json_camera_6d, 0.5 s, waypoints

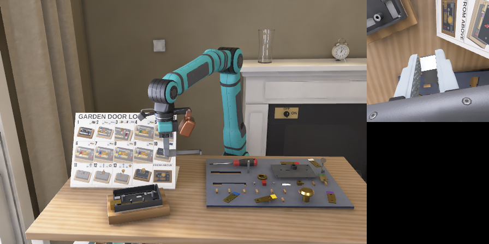R -62 105 1243, 4 94 33, -8 -32 94, 21. Camera 681, -3 -94 -33
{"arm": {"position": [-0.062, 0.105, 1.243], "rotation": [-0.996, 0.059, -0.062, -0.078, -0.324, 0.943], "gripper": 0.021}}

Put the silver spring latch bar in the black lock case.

{"arm": {"position": [-0.239, 0.157, 1.169], "rotation": [-0.978, 0.098, -0.183, -0.205, -0.318, 0.926], "gripper": 0.000}}
